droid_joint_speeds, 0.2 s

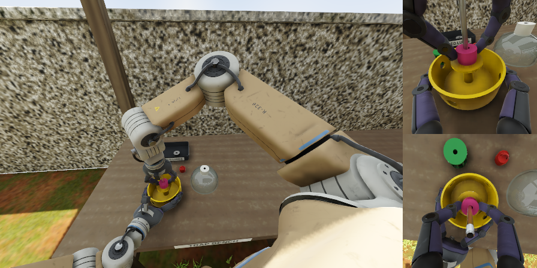R joints 115 8 -122 97 -65 8 -63, 436 -160 82, 18 -10 -98, -50 -87 0, 28, tips 0 -22 146, 0 22 146. L joints 81 -10 -147 83 37 -42 -172, 426 -152 37, 55 -78 -29, -82 -58 0, 126, tips 0 67 147, 0 -75 146. Torso joints 456. Base. Head -41 35. Camera 92 -59 543, 62 -54 -58, -66 -75 0

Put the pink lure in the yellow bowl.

[0.01, 0.01, 0.00, 0.02, 0.00, 0.00, 0.00, 0.75, 0.000, -0.031, 0.006, 0.000, 0.037, 0.007, 0.00, 0.00, 0.00, 0.00, 0.00, 0.00, 0.00, 0.12, 0.000, 0.000, 0.000, 0.000, 0.000, 0.000, 0.000, 0.000, 0.000, 0.00, 0.00, 0.00]
